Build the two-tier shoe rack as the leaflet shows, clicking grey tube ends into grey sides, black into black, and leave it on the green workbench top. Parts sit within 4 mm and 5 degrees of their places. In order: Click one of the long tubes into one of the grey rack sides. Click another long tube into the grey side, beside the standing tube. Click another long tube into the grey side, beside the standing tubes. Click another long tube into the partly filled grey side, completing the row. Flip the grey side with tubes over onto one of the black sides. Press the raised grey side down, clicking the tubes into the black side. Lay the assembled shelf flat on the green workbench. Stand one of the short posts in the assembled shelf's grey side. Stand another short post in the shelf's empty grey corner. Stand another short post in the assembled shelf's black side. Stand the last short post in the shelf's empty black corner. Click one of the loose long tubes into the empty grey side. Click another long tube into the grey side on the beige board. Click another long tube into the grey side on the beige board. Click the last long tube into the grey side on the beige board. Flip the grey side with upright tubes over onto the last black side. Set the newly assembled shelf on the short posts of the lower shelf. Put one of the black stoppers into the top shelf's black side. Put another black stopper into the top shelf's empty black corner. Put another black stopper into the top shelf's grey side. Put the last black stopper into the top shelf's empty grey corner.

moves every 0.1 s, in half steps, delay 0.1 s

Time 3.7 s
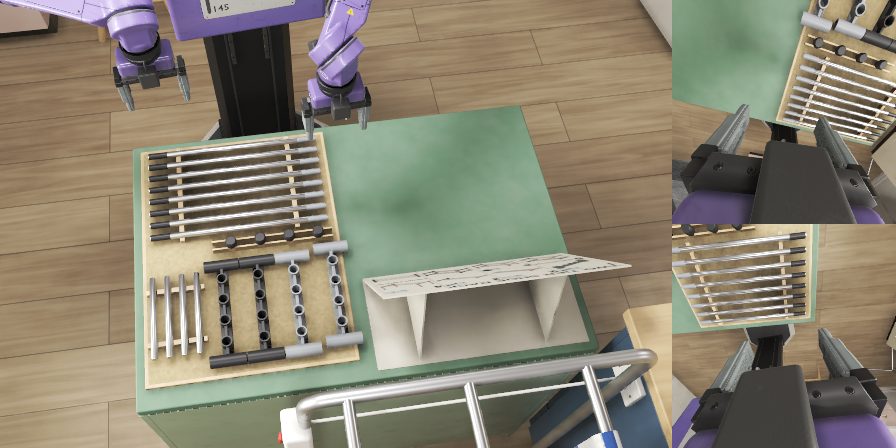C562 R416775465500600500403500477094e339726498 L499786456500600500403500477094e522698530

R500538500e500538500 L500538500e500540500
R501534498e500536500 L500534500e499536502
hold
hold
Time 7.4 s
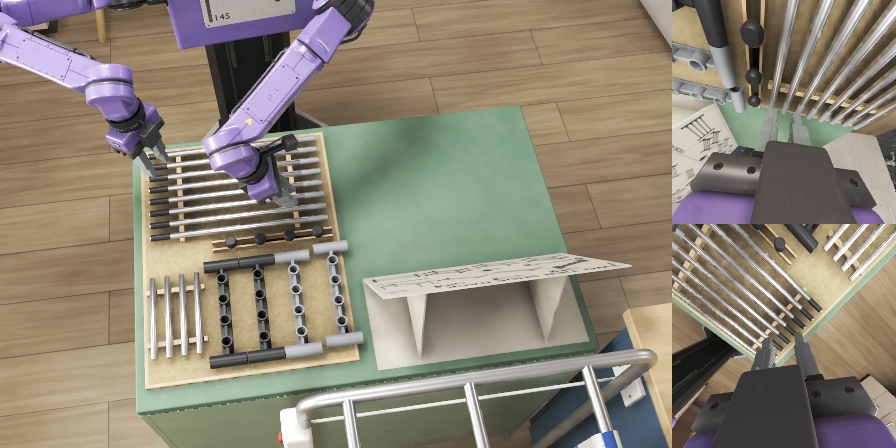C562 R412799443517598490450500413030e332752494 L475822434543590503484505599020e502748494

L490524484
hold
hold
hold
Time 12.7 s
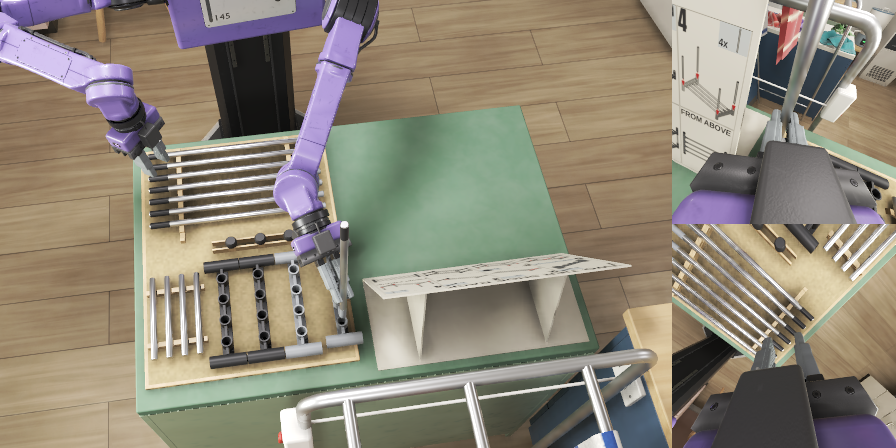C562 R412799443517598490450500413030e332752494 L504801374539539417409501457011e506748494

L500534500
L500548500
L500548500
L499546502
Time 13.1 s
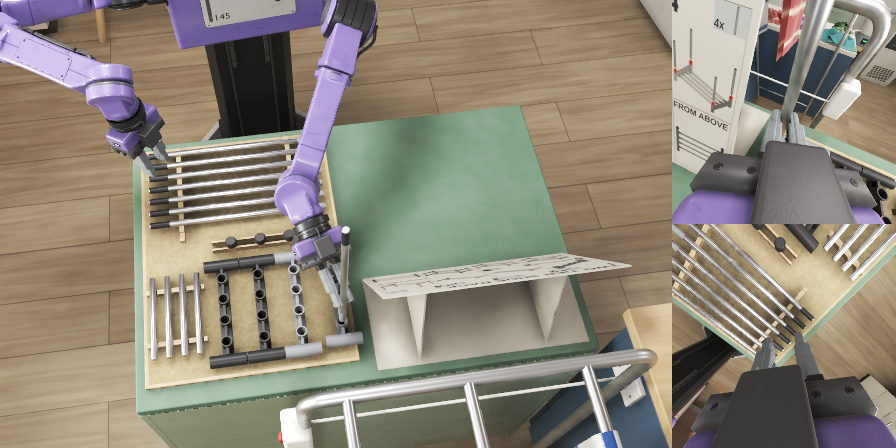C562 R412799443517598490450500413030e332752494 L504808374539539417410500457011e505752493

L499544502e505532494
L500538500e510532494
L502534501e513528495
L502528501
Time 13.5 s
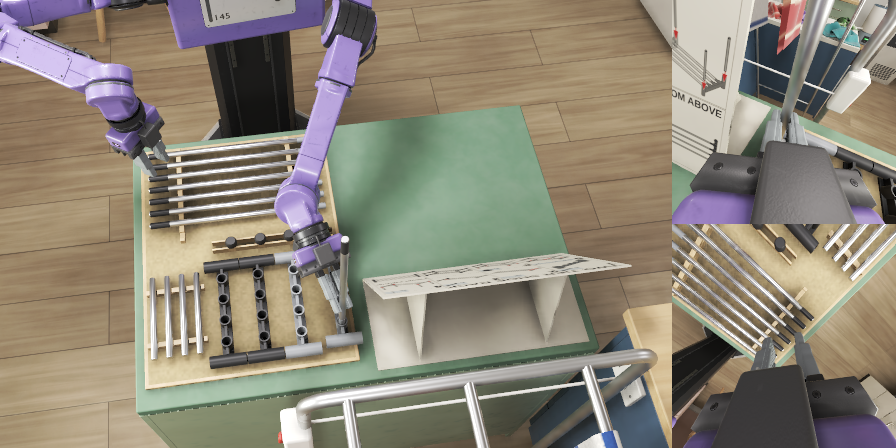C562 R412799444517598490450500413030e332751494 L504813374539538416410500457011e506756492

L500532500
L501532498
L501530498
L501516498
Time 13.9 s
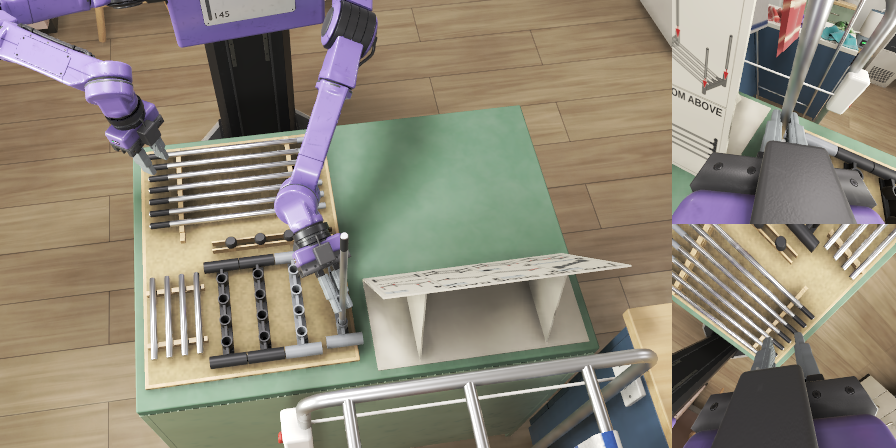C562 R412799444517598490450500413030e332751494 L504814374540536416410500457012e506758491

L501504498
L501502498
hold
hold
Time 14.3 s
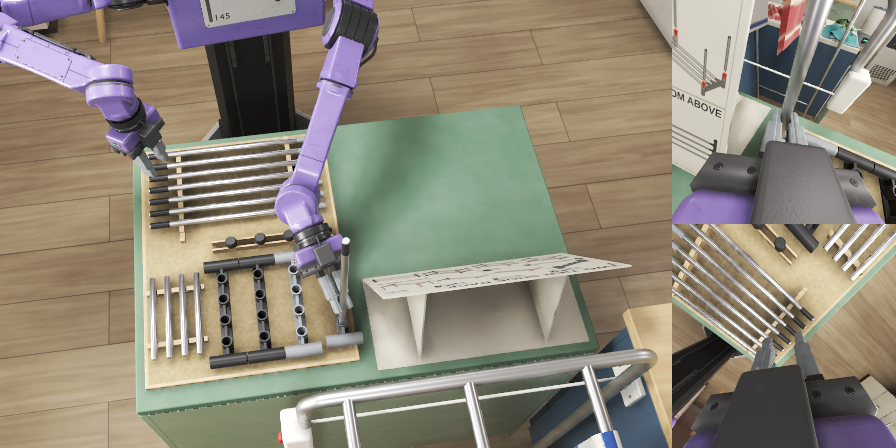C562 R412799443517598490450500413030e332752494 L504814374539538416410500457011e506756492

hold
hold
L500502500502500501512
hold
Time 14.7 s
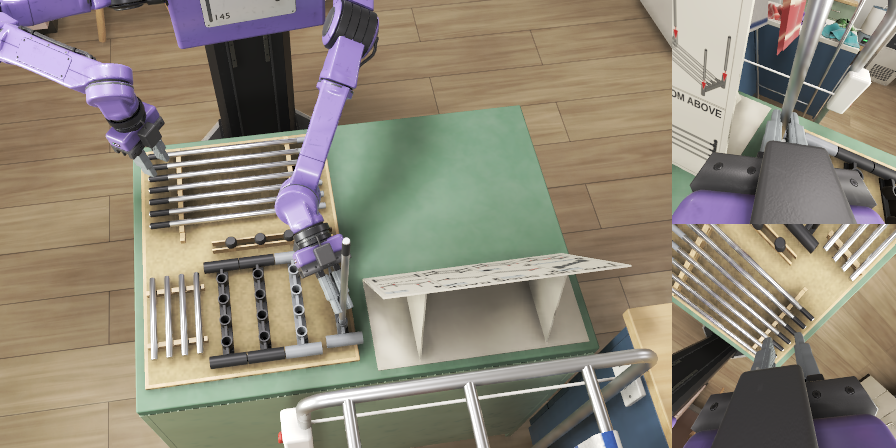C562 R412799443517598490450500413030e332751494 L504814374539538416409500458024e506757492

hold
hold
L500498504
L495496515
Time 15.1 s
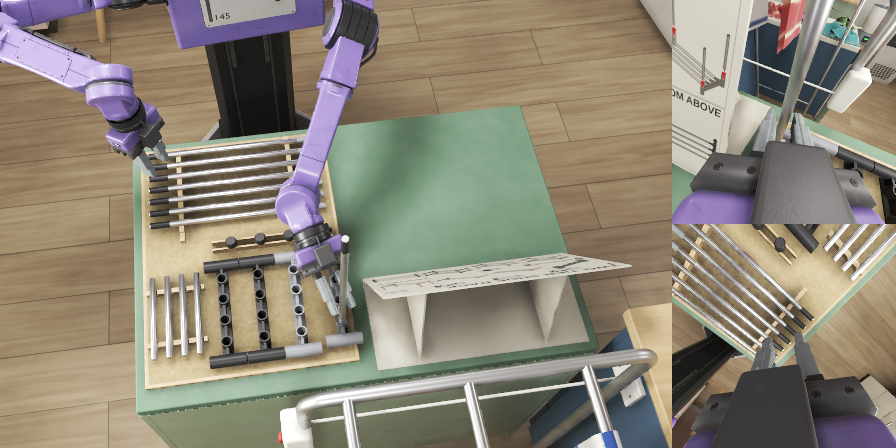C562 R412799443517598490450500413030e332751494 L504814374539539416409500458023e506756492

L488494530
L477490551501502498500
L470486572507504495500e504426520
L469486578520508485500e505424522
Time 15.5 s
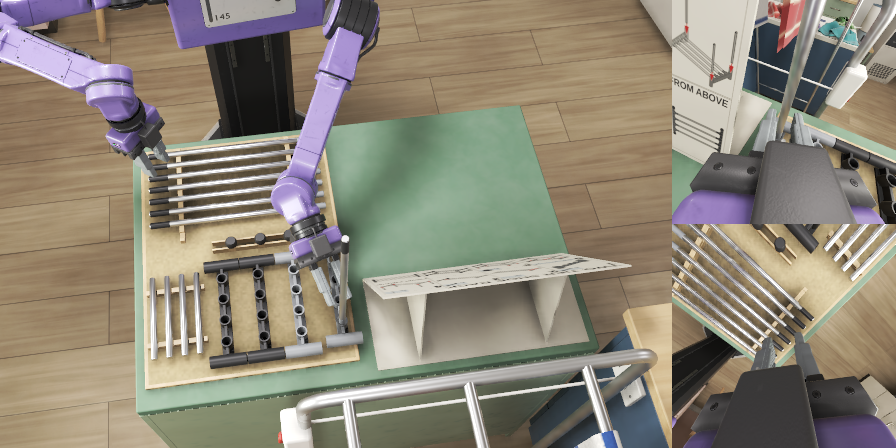C562 R412799443517598490450500413030e332752494 L500813381538539416409501459023e506747494

L472488575534512476500e510432525
L478494563547518467500
L481500553558524464500
L484506548565528463500
